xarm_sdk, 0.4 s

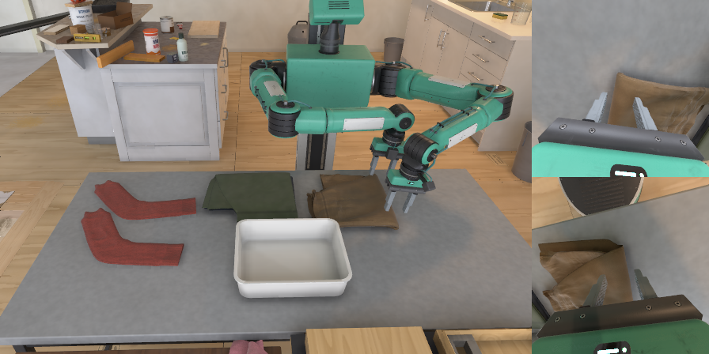R 425 170 62, 1 -14 -99, -5 99 -14, 51. L 621 179 60, 1 -14 -99, 5 -99 14, 48. Base. Camera 1613 -199 815, -83 -2 -55, -3 100 1
right.set_servo_cartesian([425.4, 169.9, 61.6, -171.8, 0.2, -177.0])
right.set_gripper_position(392)
left.set_servo_cartesian([621.1, 179.3, 59.6, 172.1, 0.0, 3.1])
left.set_gripper_position(371)
base.move(0.0, 0.0, 0.0)

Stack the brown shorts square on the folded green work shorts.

right.set_servo_cartesian([426.3, 169.3, 58.7, -171.8, 0.2, -177.0])
left.set_servo_cartesian([621.2, 178.4, 57.5, 172.1, 0.0, 3.1])
base.move(0.0, -0.2, 0.0)
